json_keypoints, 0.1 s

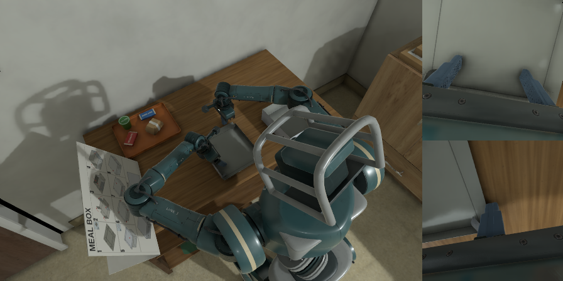R 579 -63 26, 2 1 -100, 100 2 2, 0. L 447 55 15, 0 -42 -91, -100 -1 0, 100. Base. Camera -115 317 1075, 51 -22 -83, -50 -86 -8
{"right": {"points": [576.7, -63.8, 145.6, 568.5, -63.3, 25.4, 588.5, -62.8, 25.7]}, "left": {"points": [446.1, 105.6, 124.2, 386.4, 54.7, 15.3, 506.6, 55.8, 15.2]}, "base": [0.0, 0.0, 0.000]}

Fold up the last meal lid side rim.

{"right": {"points": [584.4, -62.9, 134.8, 574.7, -62.5, 14.8, 594.7, -62.1, 14.8]}, "left": {"points": [446.4, 105.6, 117.5, 385.9, 54.8, 9.0, 506.3, 56.5, 7.9]}, "base": [0.1, 0.0, 0.000]}
